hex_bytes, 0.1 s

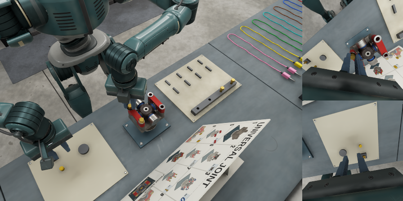R -270 599 209, 0 100 -1, -78 0 -63, 27. L -65 557 353, 2 100 0, 99 -2 -17, 14. Base. Camera 716, 1 83 55, 100 -1 0

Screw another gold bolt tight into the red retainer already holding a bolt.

800800800800800800C038008008007FF7FF809E67800800800
